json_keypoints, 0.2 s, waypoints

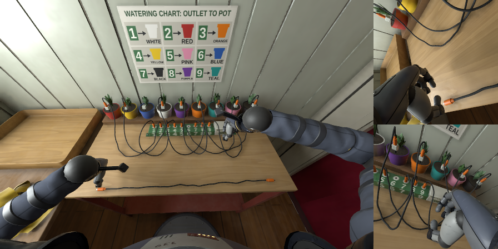R 470 -168 143, -5 19 -98, 97 -21 -9, 10, tips 18 29 106, 18 64 108, 6 43 74, -10 40 66, -21 39 60. L 310 359 47, -31 28 -91, -93 -28 23, 10, tips 18 -29 106, 18 -65 108, 7 -43 74, -10 -40 66, -21 -39 59. Base. Head 0 48. Camera 129 0 591, 67 0 -74, 0 -100 0
{"right": {"points": [475.8, -190.8, 260.6, 455.3, -164.6, 144.3, 484.3, -170.9, 141.6], "thumb": [17.9, 29.1, 106.5], "index": [18.0, 64.3, 107.7], "middle": [6.3, 43.4, 73.9], "ring": [-9.8, 40.3, 65.7], "little": [-21.4, 39.3, 59.9]}, "left": {"points": [347.1, 325.2, 156.2, 296.4, 354.8, 50.4, 324.2, 363.1, 43.6], "thumb": [17.9, -29.1, 106.5], "index": [17.8, -64.7, 108.0], "middle": [6.5, -43.1, 74.5], "ring": [-10.1, -40.4, 66.2], "little": [-21.3, -39.4, 59.2]}, "base": [0.0, 0.0, 0.000], "head": [-0.002, 0.837]}

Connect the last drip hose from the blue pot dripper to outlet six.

{"right": {"points": [453.4, -217.9, 252.0, 425.4, -206.5, 134.9, 454.9, -211.4, 131.3], "thumb": [18.4, 29.0, 106.6], "index": [18.2, 64.6, 107.9], "middle": [6.3, 43.4, 74.1], "ring": [-9.8, 40.4, 65.5], "little": [-20.8, 39.3, 59.1]}, "left": {"points": [347.1, 325.2, 156.3, 296.3, 354.8, 50.6, 324.2, 363.1, 43.8], "thumb": [17.7, -29.1, 106.5], "middle": [6.5, -43.2, 73.8], "ring": [-10.1, -40.8, 65.5], "little": [-20.9, -39.4, 59.1]}}
